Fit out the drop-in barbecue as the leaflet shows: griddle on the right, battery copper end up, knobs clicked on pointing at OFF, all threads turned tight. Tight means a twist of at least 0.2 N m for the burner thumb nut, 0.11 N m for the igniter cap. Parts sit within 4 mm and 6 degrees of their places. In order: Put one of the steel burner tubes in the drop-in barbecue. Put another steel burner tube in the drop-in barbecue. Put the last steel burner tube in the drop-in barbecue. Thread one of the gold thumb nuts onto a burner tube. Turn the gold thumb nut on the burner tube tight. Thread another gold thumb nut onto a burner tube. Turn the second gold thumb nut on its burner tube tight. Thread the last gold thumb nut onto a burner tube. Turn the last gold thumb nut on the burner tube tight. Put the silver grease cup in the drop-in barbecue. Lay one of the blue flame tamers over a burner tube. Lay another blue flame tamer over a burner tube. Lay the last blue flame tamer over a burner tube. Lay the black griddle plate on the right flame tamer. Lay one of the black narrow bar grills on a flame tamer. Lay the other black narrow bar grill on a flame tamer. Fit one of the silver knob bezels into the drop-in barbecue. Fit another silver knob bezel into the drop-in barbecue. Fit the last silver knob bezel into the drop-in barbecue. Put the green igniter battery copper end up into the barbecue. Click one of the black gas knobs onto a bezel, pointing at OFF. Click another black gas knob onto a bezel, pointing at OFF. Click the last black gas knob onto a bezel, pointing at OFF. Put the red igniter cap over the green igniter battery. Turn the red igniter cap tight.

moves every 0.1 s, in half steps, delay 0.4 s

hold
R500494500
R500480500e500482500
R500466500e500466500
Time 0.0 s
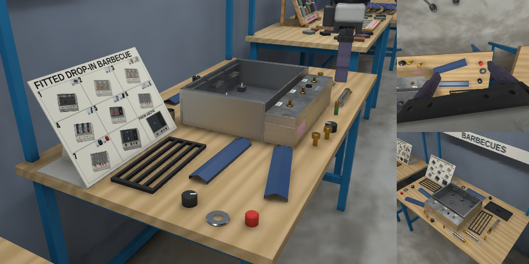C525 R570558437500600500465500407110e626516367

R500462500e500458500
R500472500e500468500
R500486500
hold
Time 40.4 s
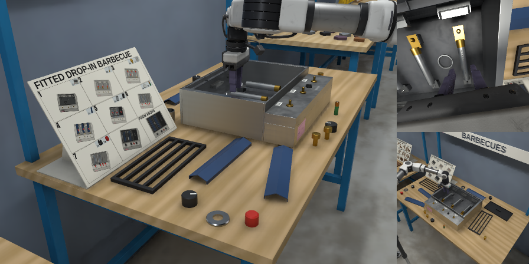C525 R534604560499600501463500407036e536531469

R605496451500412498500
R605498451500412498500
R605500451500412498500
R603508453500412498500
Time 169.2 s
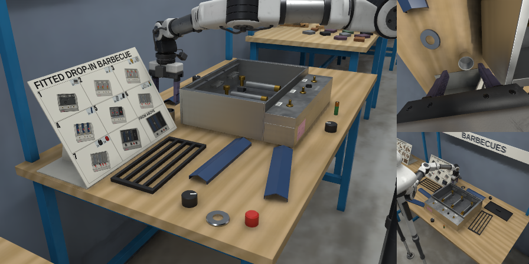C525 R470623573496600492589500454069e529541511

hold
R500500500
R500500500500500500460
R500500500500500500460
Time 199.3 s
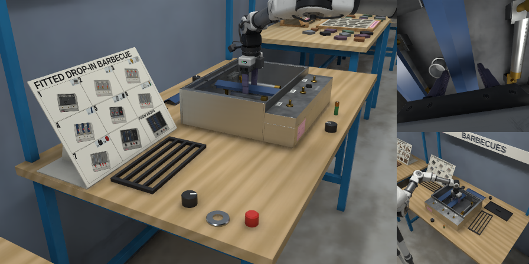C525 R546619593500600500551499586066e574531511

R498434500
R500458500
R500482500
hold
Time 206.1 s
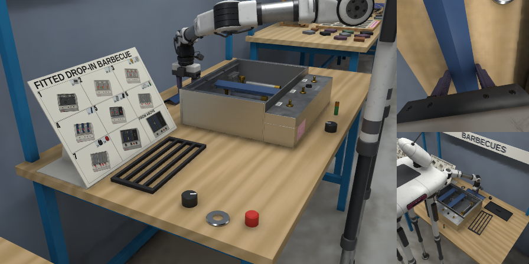C525 R487638641500600500586500449056e523550564

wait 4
R502476500
R506448500500502500500
R518414498500510500500
R534396491500520500500
R542388489500526500500
R546390489500528498500
R554394489500532498500
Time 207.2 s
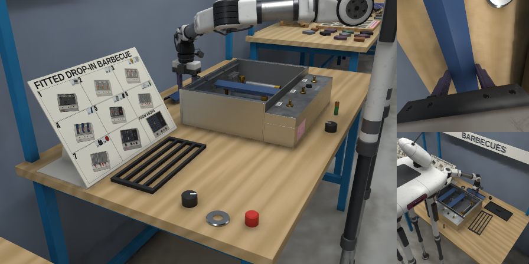C525 R487634641500600500586500449055e523547562

R566402484500538500500
R583424480500548500500
R599446477500558498500
R609472475498564498500
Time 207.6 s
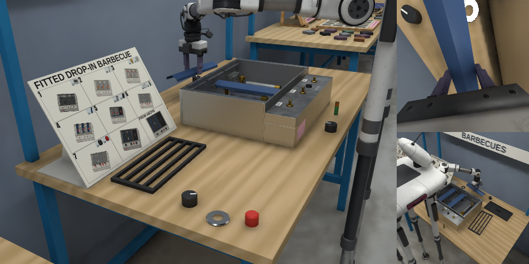C525 R495612639499600500576501435055e523533555

R613492473498566500500
R617504473500568500500
R617508473500568498500
R617514473500568498500
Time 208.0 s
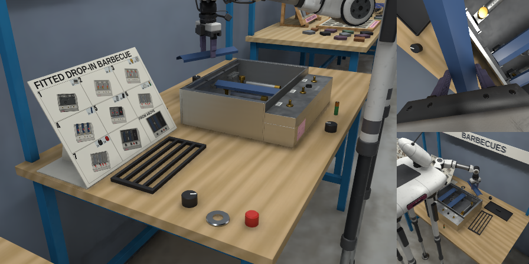C525 R515595634499600501545501411055e525522544

R615520473500568498500
R613524475500566500500
R605526475500560500500
R572538482500542498500
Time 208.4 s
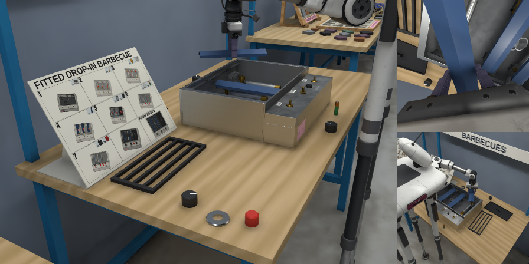C525 R539596628499600500498500400055e526521540

R534546493500520498500
R510532500
R502510500500502500500
hold
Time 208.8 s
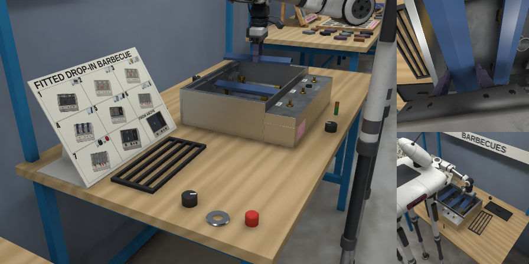C525 R562602623499600501454500411055e525524543

hold
R500500500
hold
hold
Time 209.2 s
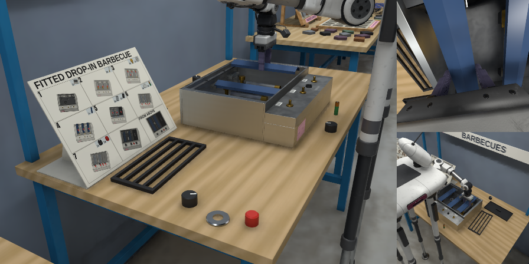C525 R564607623500600501449500414055e524526544

hold
R500506498498500500500
R498514494
R498524496500500504500
R498528500504500506500
R498526502504500506500
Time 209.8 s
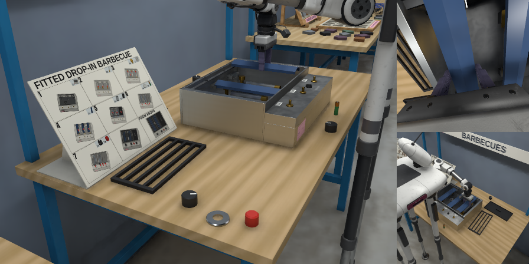C525 R564608622500600500449500414055e524526544

R498522500502500504500
R500520500
R500516498
R502510498
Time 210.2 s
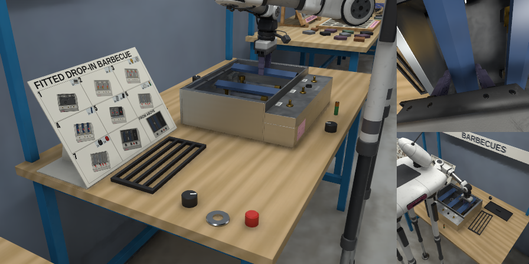C525 R563613622497600502449500414055e524528545

R506504496
R506504498
R504506498498500496500
R504510498496500494500
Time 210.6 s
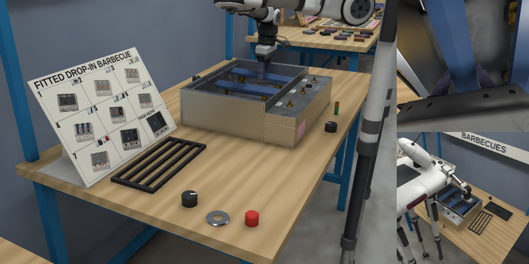C525 R563617622496600502449500414055e523530546

R502508498496500494500
R502506498
hold
hold
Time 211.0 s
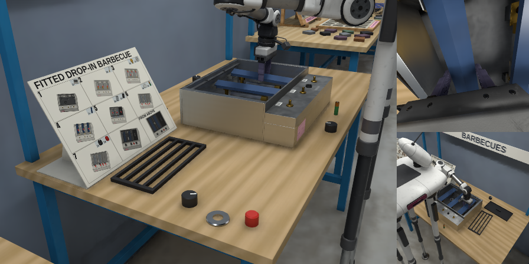C525 R564618622498600501449500414055e523531546

R502502498500500500511
hold
hold
hold
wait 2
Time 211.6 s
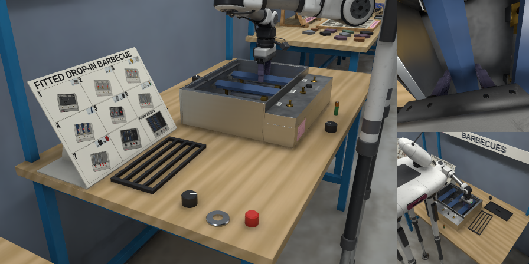C525 R564619622500600500449500414055e523532546

R500484500
R500460500
R498436504500492500500
R494420512500478500500
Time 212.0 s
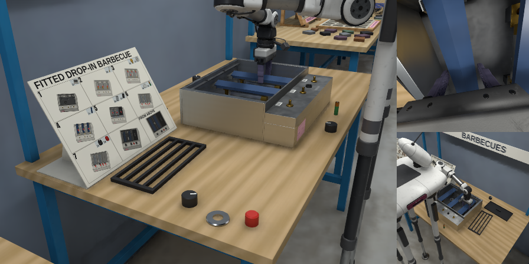C525 R564619622500600500449500414066e523532546

R489424522500456500496
R483448534500430500500
R479468543500414500494
R477476547500408500500
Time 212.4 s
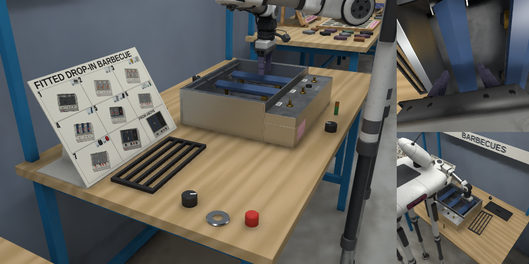C525 R563607623500600500456500410066e524525545

R477482547500408498500
R477486545500408500497
R477490545500408500495
R479492547500406500500
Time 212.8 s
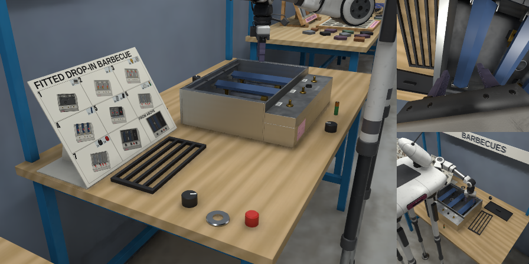C525 R559598631500600499511499401060e525520550

R477496547500406500497
R477498545500408502500
R477500545500408502500
R479500545502408502500
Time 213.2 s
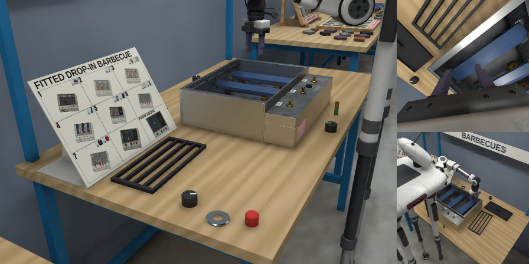C525 R555596640500600499571499430055e526517557

R477504545502406500495
R477506545500406500500
R477510545500408500500
R479512547500408502500
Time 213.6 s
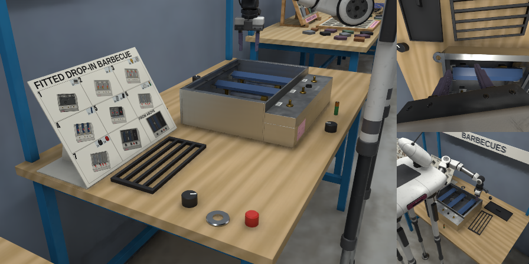C525 R550596649500600499598500482052e527515564

R477516545500408502496
R479518545500408502500
R477524545500408500497
R477526545500406500500
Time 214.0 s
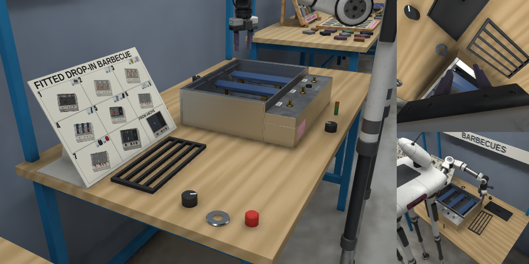C525 R545598660500600499584500555047e529514574

R477530545500406502500
R479532545500408502500
R479536545502408502495
R477536545502408502500
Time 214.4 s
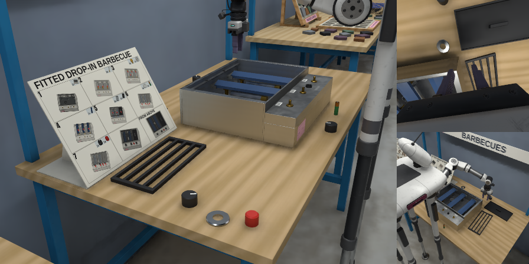C525 R540602669501600499531501595040e532516584

R477536545500408502500
R479536545500408500500
R481538541500416500497
R485544530500434502500
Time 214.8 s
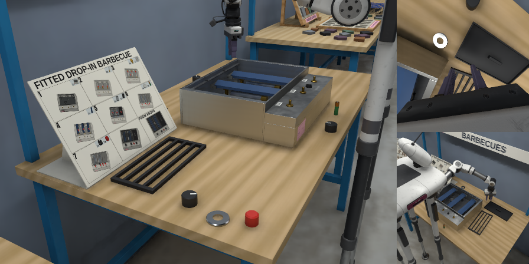C525 R536609679500600500464500593035e535521593

R490536518500460502500
R496518508
R498502502502496500500
hold
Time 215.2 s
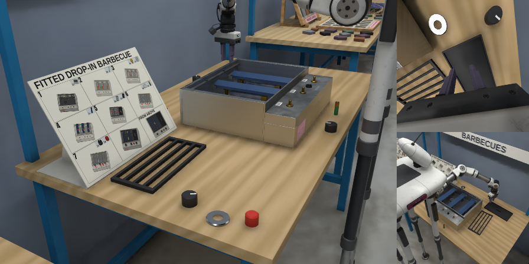C525 R531618687500600499418501557032e539528603

hold
hold
R513512522
R527524547
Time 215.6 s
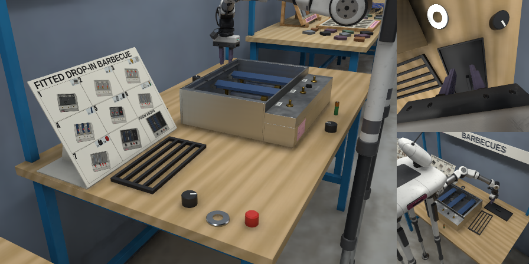C525 R531620688500600500414500551032e539529604

R540536567
R540540573500500502500
R538546565
R529552551
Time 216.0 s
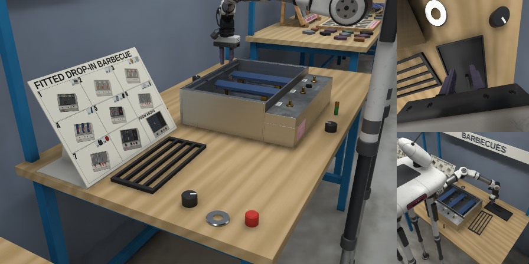C525 R534622693500600500414500551032e542532608

R517550530
R506542512
R498524502
hold
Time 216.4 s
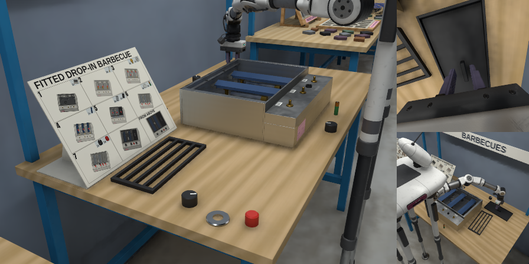C525 R541631706500600500414500551032e554544622

hold
R500500500500500500468
hold
hold
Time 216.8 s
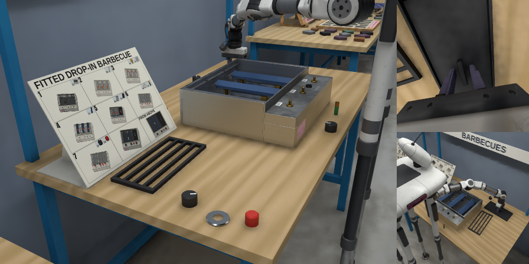C525 R542637708500600500414500551032e557549624

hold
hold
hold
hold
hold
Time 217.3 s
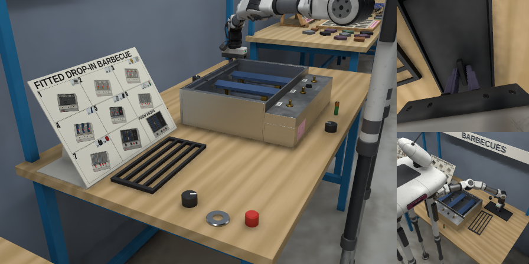C525 R542637708500600500414500551012e557549624

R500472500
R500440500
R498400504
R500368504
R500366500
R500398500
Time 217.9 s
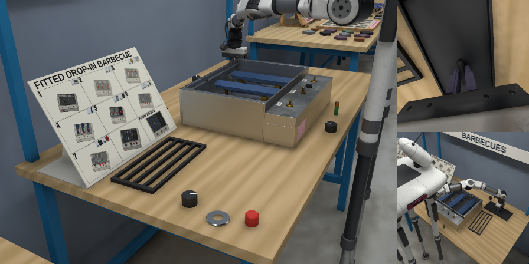C525 R542634707500600499414500551012e556546623

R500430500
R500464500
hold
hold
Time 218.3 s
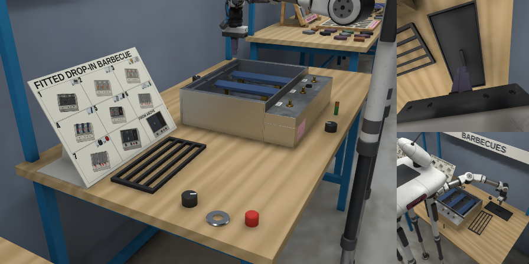C525 R542611708499600500414499551000e553534620

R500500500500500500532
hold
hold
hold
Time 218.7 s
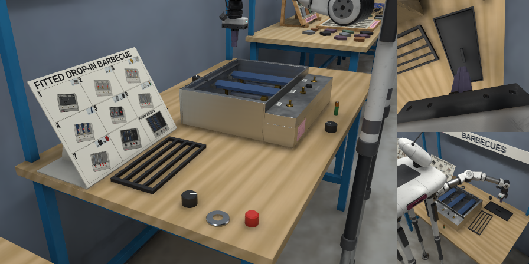C525 R542604708500600500414500551000e553529619

hold
hold
hold
hold
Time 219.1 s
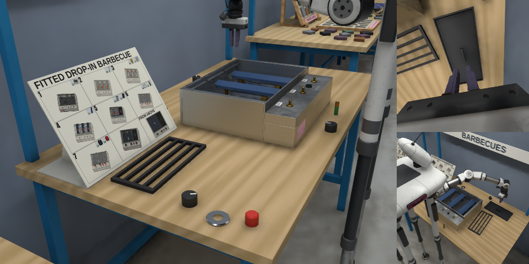C525 R542604708500600500414500551031e553529619

R500522500
R500546500
R500568502
R500578502
R502586500
R500584500
